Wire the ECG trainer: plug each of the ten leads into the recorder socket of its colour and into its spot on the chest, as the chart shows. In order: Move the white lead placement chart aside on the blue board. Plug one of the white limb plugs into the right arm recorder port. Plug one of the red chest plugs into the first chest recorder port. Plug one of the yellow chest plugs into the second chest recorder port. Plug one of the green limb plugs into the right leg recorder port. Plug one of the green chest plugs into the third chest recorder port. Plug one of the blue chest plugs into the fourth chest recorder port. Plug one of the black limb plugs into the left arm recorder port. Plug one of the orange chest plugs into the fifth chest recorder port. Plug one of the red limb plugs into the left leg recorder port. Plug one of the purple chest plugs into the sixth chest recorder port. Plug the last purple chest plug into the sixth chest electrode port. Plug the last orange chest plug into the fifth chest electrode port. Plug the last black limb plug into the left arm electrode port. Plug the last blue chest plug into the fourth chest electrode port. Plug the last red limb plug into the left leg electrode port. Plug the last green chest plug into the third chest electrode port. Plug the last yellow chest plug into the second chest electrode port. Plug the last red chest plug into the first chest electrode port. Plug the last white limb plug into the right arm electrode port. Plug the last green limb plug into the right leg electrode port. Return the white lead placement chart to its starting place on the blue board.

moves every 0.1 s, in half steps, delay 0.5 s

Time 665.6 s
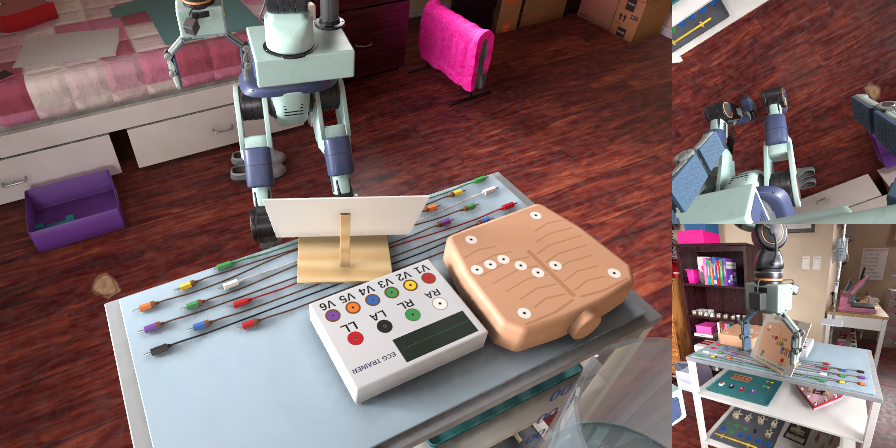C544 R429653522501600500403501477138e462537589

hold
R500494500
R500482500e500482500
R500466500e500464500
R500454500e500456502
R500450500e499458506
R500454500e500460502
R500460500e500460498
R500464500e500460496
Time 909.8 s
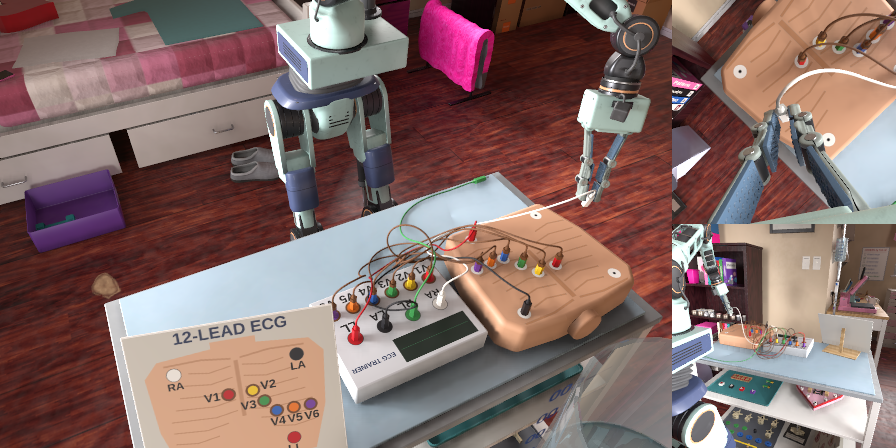C544 R622666443494594465400496507013e557564508

R507556473494496498500
R502532488
R499512496
hold
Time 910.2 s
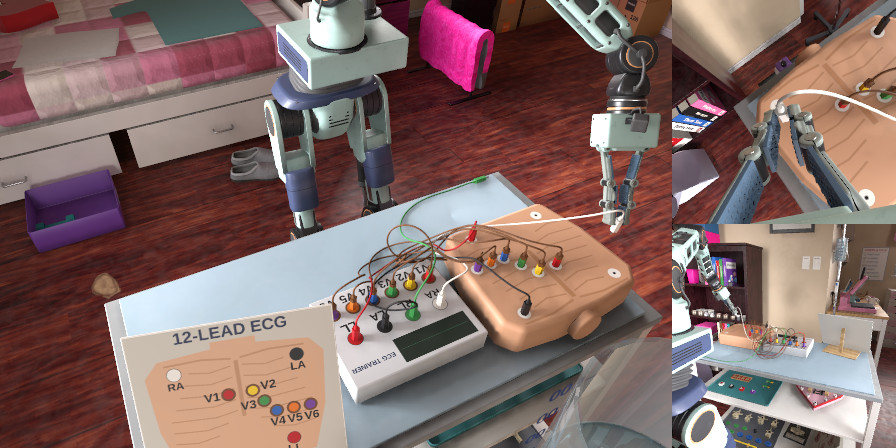C544 R630671430501583444400498494013e563572510

hold
R499508502501500503500
R501516503
R501518503
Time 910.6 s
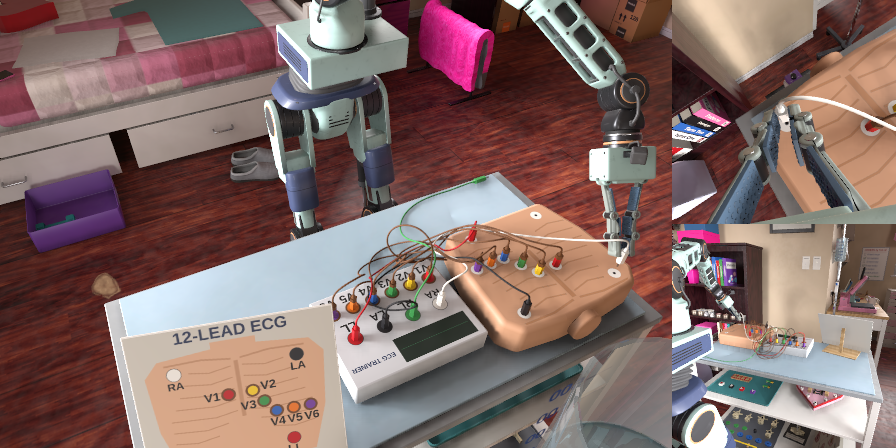C544 R633682423505579439401498490013e567582508

R502514501
R500512500
R500512500
R500510500
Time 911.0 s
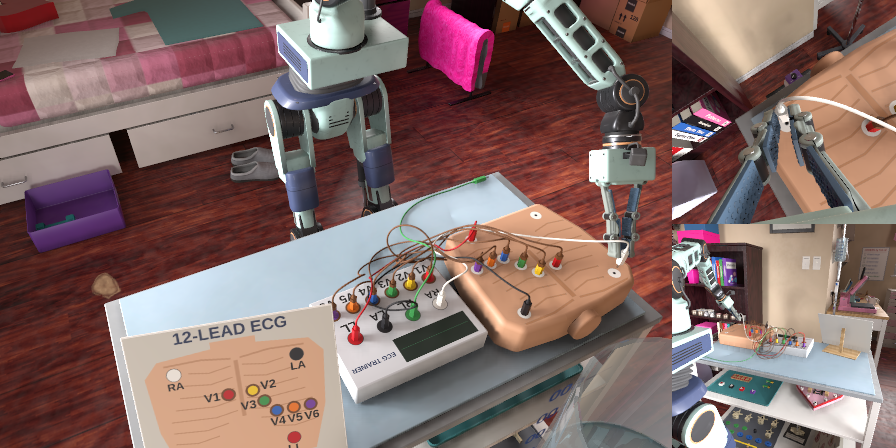C544 R633683423505579439401498490013e567583508

R500510500
hold
hold
hold
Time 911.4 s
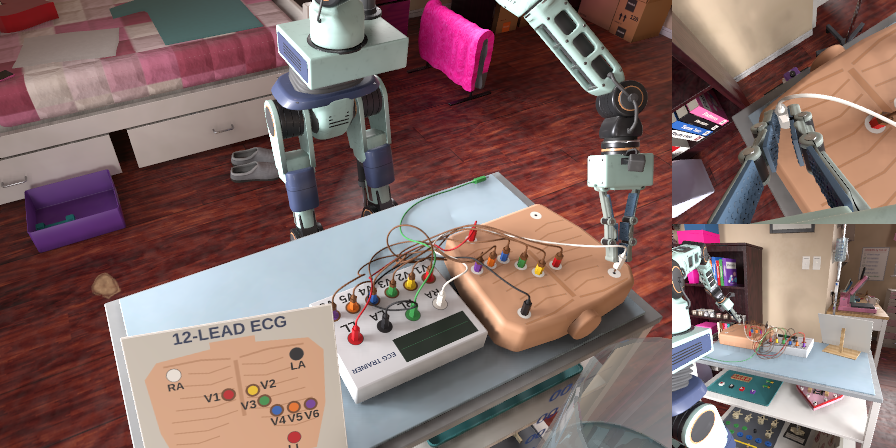C544 R633686423504579439401497490013e568585508

hold
R499514502
R499524502
R499530504
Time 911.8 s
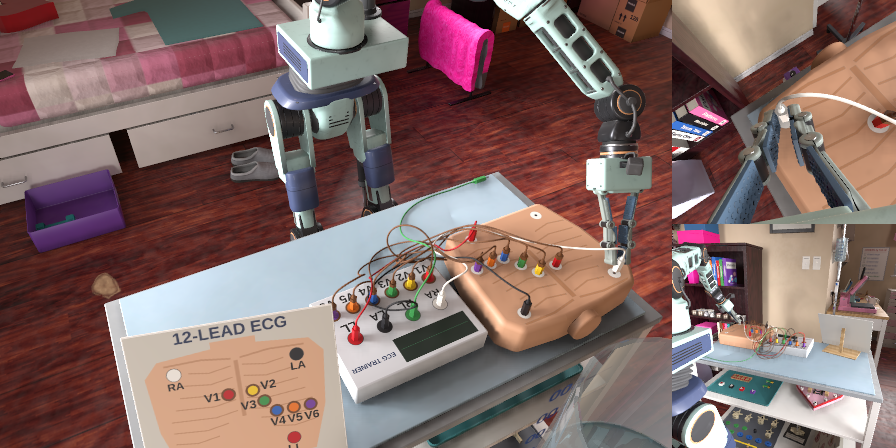C544 R633688423504579439401497490013e568586508

R499532504
R499538504
R499534504
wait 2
R499522504
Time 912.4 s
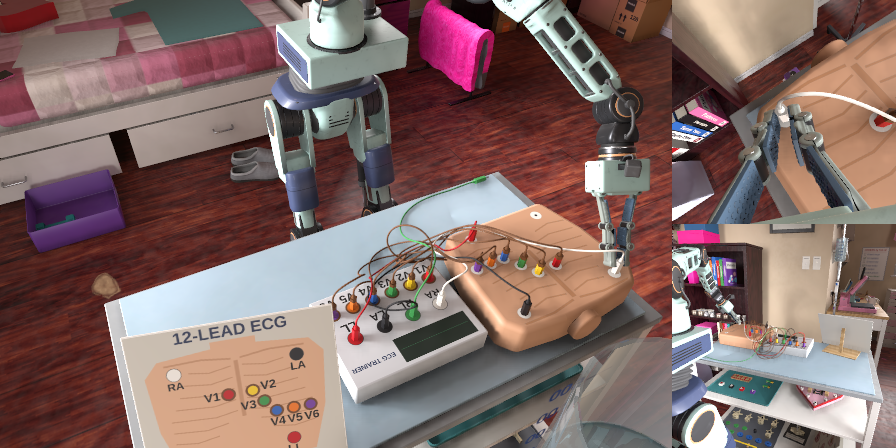C544 R633689423505578438401498490013e569588508

R499512504
R499504502
R499496502
hold
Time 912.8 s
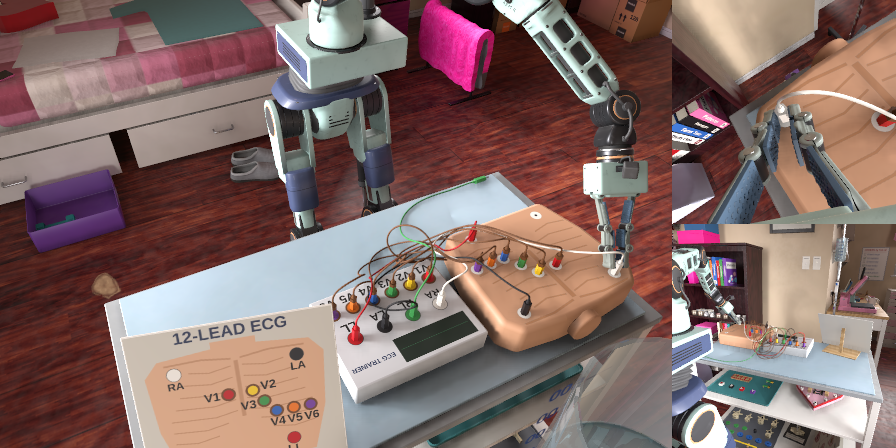C544 R633690423505578437401498490013e570589509

R499496502
hold
hold
R499496502502500501510
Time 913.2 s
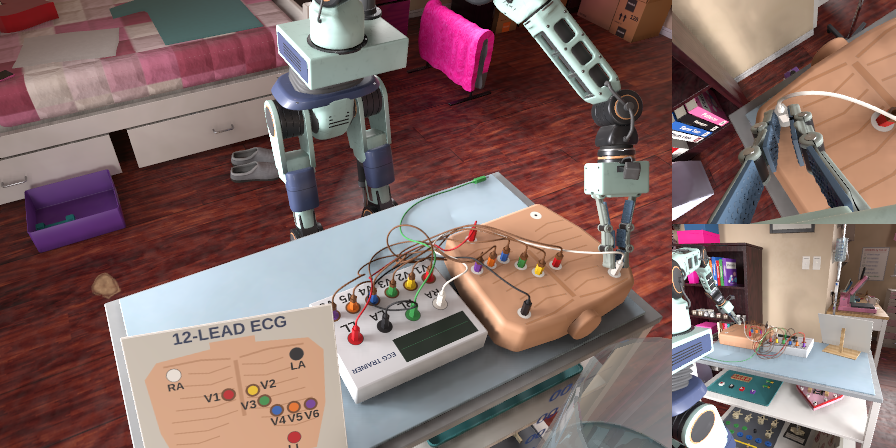C544 R633690423505579439401498490013e569588508

R499496502502500501508
hold
hold
hold
hold
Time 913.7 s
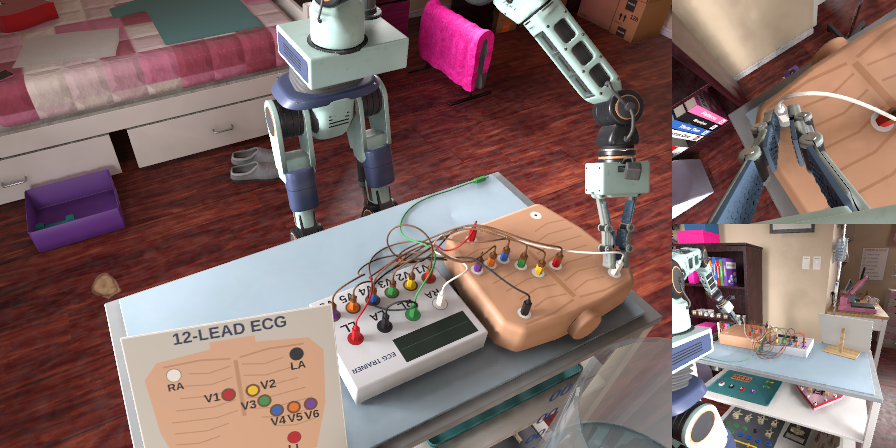C544 R633690423504579439401497489013e569588508

R499472508
R498444520
R491418535503504497500
R484418545510508495500e467416511
R475436553520514490500
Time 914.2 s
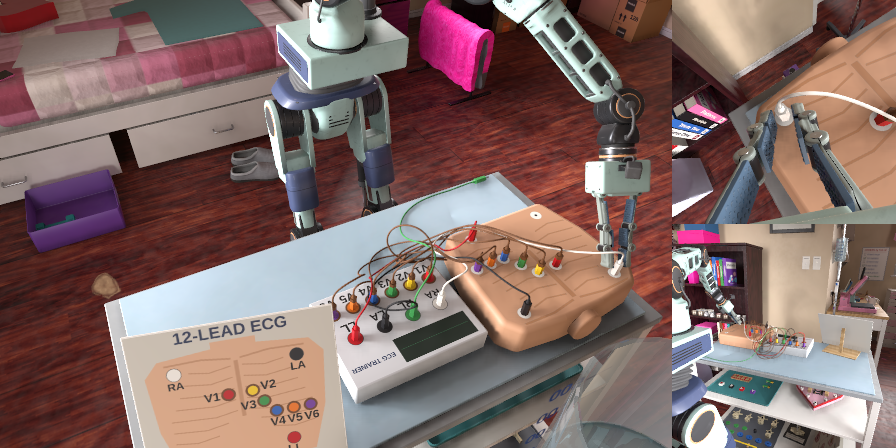C544 R633690423504580440401497489021e569588508

R466464554528518486500
R462486553530520484500
R463498551530520484500
R463502549530520484500
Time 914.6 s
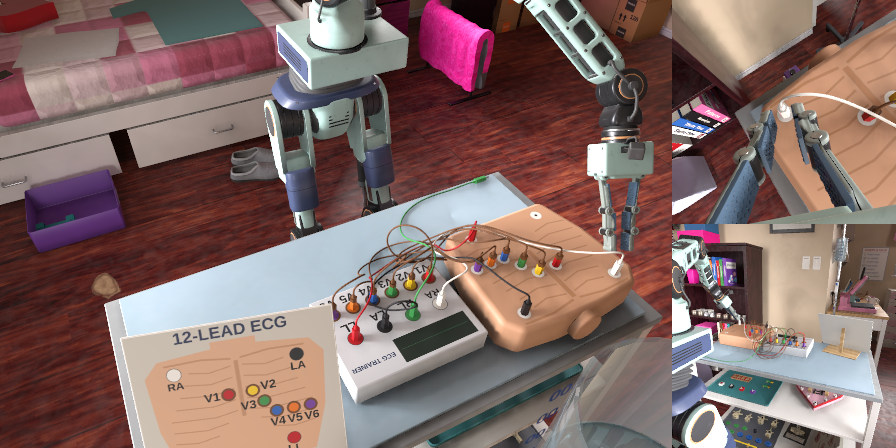C544 R632679427505580440400499490021e567577510

R464502547530520484500
R462504547530520484500
R462504549531520482500
R461506551531520482500
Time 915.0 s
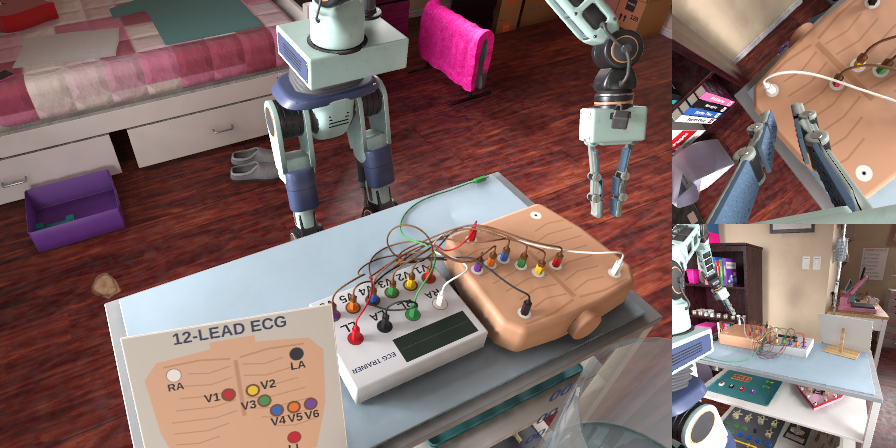C544 R626669439507588454400509503021e557562510

R461508551530520484500
R462510549530520484500e434488469
R459512550531518482500
R457512549531518482500
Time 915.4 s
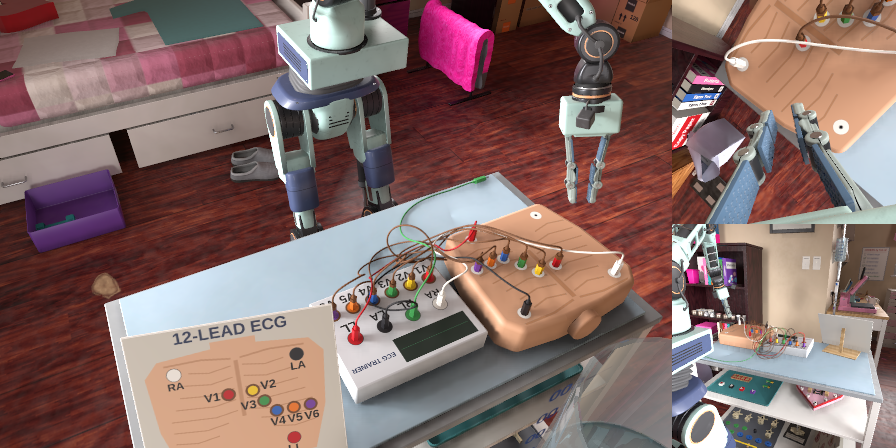C544 R618670449512595472404518520021e546555506

R457514551531520482500
R456516553531520482500
R454520553530518484500
R454522553530518484500
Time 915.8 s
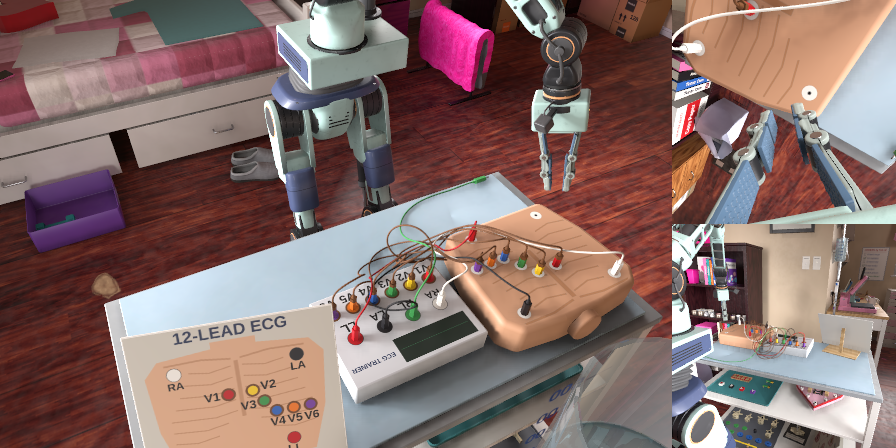C544 R610671460521597491411523539021e533550502

R455522555531520482500
R451524556531520482500
R451524556531518482500
R451526554528518484500
